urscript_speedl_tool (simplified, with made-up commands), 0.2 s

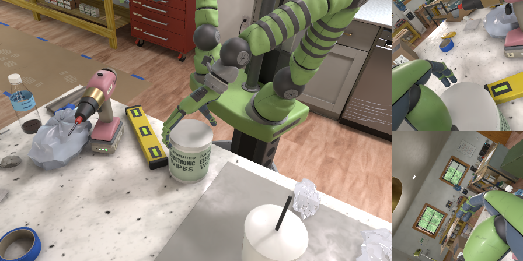R -120 308 968, 27 -9 -96, -96 0 -27, 118, tips 15 -28 141, 23 110 144, 6 110 144. L 22 572 658, 0 100 0, 82 0 57, 118, tips 15 38 135, 24 -119 138, 6 -119 138. Camera 717, 4 65 76, 100 -6 0

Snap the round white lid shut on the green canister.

right: speedl(in_tool([0.000, 0.000, 0.000, 0.00, 0.00, 0.00]), a=5)
right: rq_move(0)
right: set_thumb([0.000, 0.000, 0.000])
right: set_index([0.000, 0.000, 0.000])
right: set_middle([0.000, 0.000, 0.000])
left: speedl(in_tool([-0.002, 0.001, -0.010, 0.00, 0.00, 0.00]), a=5)
left: rq_move(0)
left: set_thumb([0.001, -0.006, 0.002])
left: set_index([0.000, 0.000, 0.000])
left: set_middle([0.000, 0.000, 0.000])
